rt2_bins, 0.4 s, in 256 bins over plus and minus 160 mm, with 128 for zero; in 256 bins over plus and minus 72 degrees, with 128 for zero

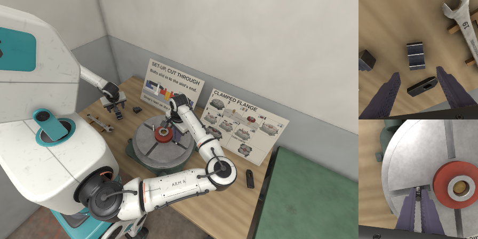R 438 -168 152, 0 0 -100, 23 97 0, 10. L 409 303 75, 16 38 -91, -92 38 0, 72. Base. Camera 59 -430 862, 53 36 -77, 61 -79 6

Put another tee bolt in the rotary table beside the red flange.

0 127 138 128 128 128 128 255 128 128 128 128 128 128 111 128 128 128
